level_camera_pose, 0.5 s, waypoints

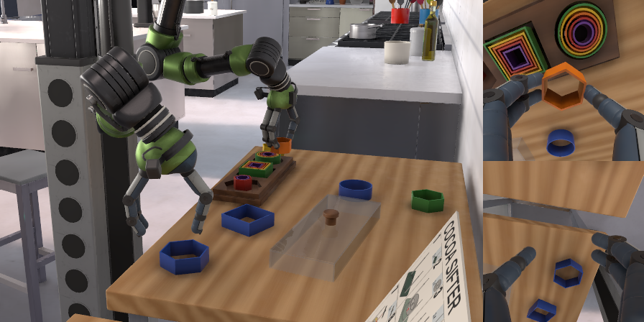R -112 369 868, 0 100 1, -100 0 3, 68, tips 0 -43 145, 12 42 147, -12 42 147. L 105 413 1533, 1 100 1, 69 -1 72, 45, tips 0 31 145, 12 -31 146, -12 -31 146. Base. Camera 1336, 0 29 96, 100 0 0
R472592467500600501400500503068t500500500i500500500m500500500 L526603633501600501569499572045t500500500i500500500m500500500 B500500500

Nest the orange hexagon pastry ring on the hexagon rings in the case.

R472592467500600501400500503069i500501500 L506606605500600500595500531030t500489497i500509498m500509498
